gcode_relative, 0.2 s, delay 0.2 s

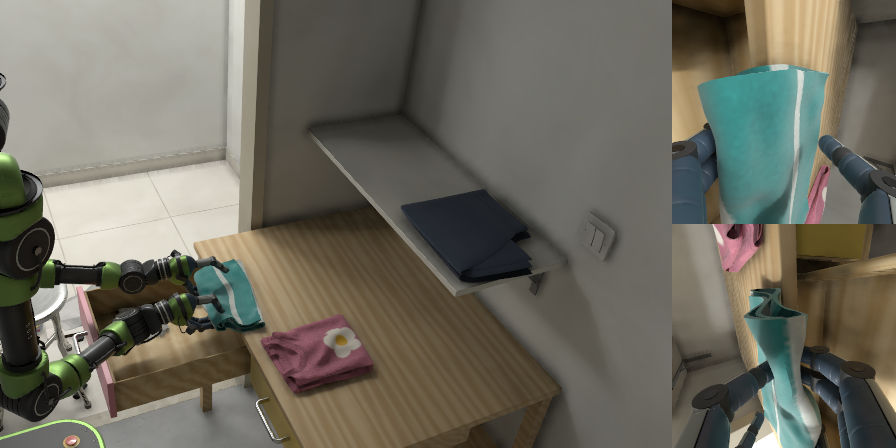R 553 -18 775, 88 5 -47, -47 -3 -88, 7, tips 0 -10 143, 12 14 146, -12 14 146. L 598 126 761, 85 -11 -52, 51 -11 85, 71, tips 0 43 145, 12 -45 147, -12 -44 147. Base. Camera 53 -1356 2104, 43 69 -58, 88 -46 10

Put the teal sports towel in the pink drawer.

T1 G91 G1 X0.0 Y0.0 Z0.0 A0.0 B0.0 C0.0 S0.0
T2 G91 G1 X-1.8 Y0.1 Z1.6 A0.0 B0.0 C0.0 S57.8
T2 M100 (thumb) 0.0 -3.9 0.0
T2 M100 (index) 0.0 2.2 0.0
T2 M100 (middle) 0.0 2.1 0.0
